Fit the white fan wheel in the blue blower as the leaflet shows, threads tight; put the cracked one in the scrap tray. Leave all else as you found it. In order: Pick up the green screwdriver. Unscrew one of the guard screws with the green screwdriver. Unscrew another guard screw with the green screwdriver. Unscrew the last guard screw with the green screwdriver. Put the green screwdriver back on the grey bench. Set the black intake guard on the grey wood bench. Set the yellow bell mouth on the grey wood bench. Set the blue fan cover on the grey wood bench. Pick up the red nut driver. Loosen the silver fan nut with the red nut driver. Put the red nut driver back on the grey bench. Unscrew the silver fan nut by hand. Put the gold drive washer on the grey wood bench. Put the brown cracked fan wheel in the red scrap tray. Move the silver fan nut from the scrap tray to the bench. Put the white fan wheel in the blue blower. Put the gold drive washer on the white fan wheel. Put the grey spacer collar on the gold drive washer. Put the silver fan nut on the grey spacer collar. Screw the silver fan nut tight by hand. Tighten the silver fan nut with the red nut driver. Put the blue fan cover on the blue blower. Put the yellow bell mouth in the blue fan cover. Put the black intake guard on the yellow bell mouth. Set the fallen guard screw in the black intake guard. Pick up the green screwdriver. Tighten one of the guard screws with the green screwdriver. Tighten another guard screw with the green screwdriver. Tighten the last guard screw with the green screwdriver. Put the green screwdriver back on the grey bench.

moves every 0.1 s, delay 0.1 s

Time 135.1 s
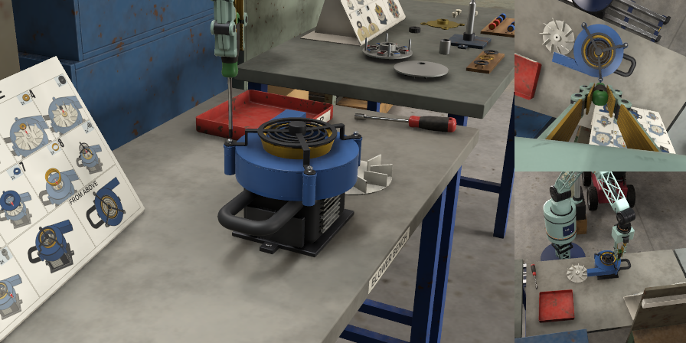C525 R490579535500600500469500405030e596444528

R500500499501541500500
R500500499500542500500
R501499499500542500500
R501499500500542500500
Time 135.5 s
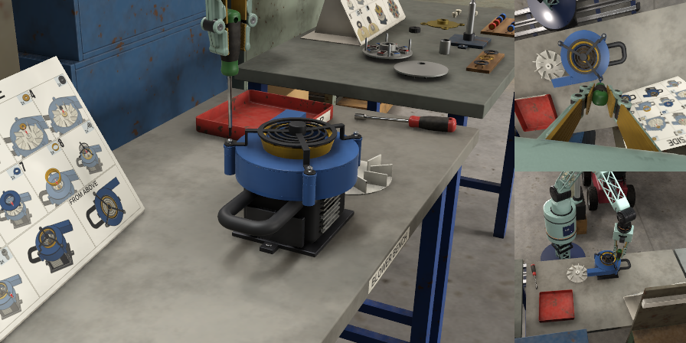C525 R490579534500600500421500439030e596444528

R501500499500542500500
R500500500500542500500
R500500499500542500500
R500500499500541500500
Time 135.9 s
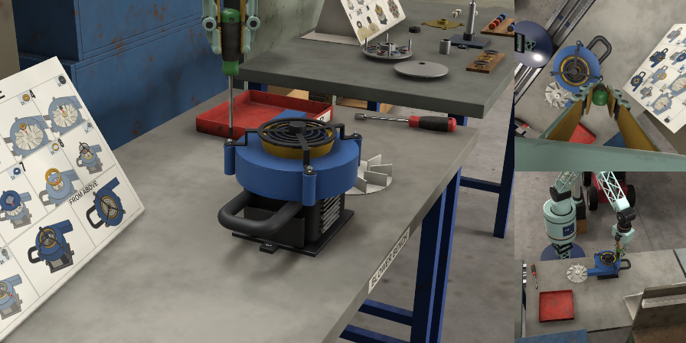C525 R490579534500600500400500496030e596443528

R500500499500542500500
R500500500500542500500
R500500500500542500500
R499500500500542500500
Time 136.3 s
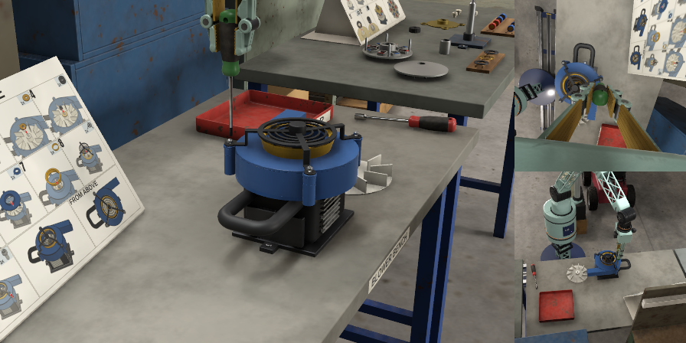C525 R490579534500600500416500554030e596444528

R499499499500542500500
R499499499500542500500
R500500499500542500500
R500500500500542500500
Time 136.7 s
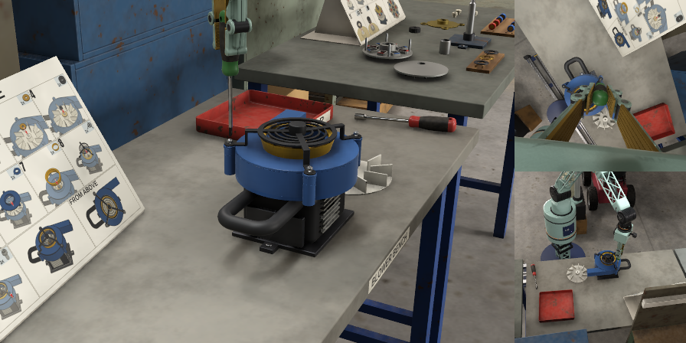C525 R490579534500600500463500593030e596444528

R499500500500542500500
R499499500500542500500
R499500500500542500500
R500500501500542500500
